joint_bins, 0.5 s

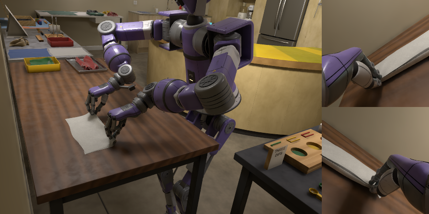R joints 105 40 -122 126 5 -79 113, 479 -101 911, 34 0 -94, 94 1 34, 0, tips 15 35 125, 24 49 125, 6 50 126, -10 44 55. L joints 94 45 -109 126 1 -80 104, 479 109 911, 35 0 -94, -94 -1 -35, 0, tips 14 -33 126, 23 -46 124, 7 -48 126, -11 -43 56. Torso joints 470. Base. Camera 780 883 1409, -50 -76 -41, -85 52 8

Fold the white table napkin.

120 128 125 133 116 119 133 0 128 128 128 128 128 128 128 128 128 128 128 128 121 128 123 133 115 121 133 0 128 128 128 128 128 128 128 128 128 128 128 128 128 128 128 128
